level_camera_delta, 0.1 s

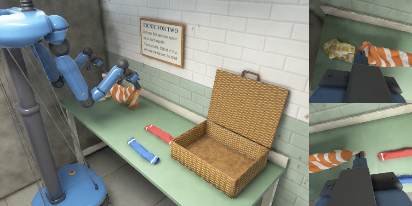R -133 686 1535, 37 87 33, 67 0 -74, 2. L -432 684 1872, 40 85 35, 66 0 -75, 2. Base. Camera 1772, -1 47 88, 100 3 0

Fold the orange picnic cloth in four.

R484518486497500504501 L486515485498500503502 B500500500
